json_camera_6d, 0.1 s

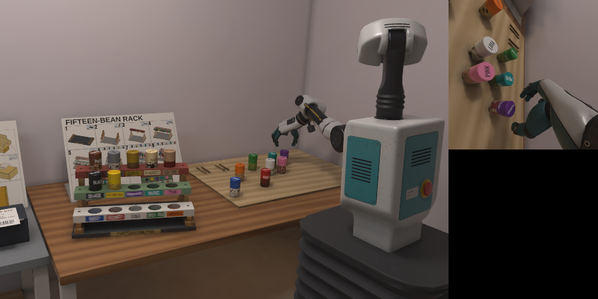R 271 -28 1911, 0 71 70, -100 -6 6, 56, tips 15 11 124, 24 82 126, 6 82 125, -10 40 66, -22 39 59. Base. Camera 612, 4 -96 -28
{"arm": {"position": [0.271, -0.028, 1.911], "rotation": [-0.080, 0.700, -0.710, -0.997, -0.056, 0.056], "gripper": 0.056, "thumb": [0.015, 0.011, 0.124], "index": [0.024, 0.082, 0.126], "middle": [0.006, 0.082, 0.125], "ring": [-0.010, 0.040, 0.066], "little": [-0.022, 0.039, 0.059]}, "base": [0.000, 0.000, 0.000]}

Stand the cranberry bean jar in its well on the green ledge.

{"arm": {"position": [0.272, -0.027, 1.911], "rotation": [-0.079, 0.700, -0.710, -0.997, -0.056, 0.056], "gripper": 0.056, "thumb": [0.015, 0.011, 0.124], "index": [0.024, 0.082, 0.126], "middle": [0.006, 0.082, 0.125], "ring": [-0.010, 0.040, 0.066], "little": [-0.021, 0.039, 0.059]}, "base": [0.000, 0.000, 0.000]}
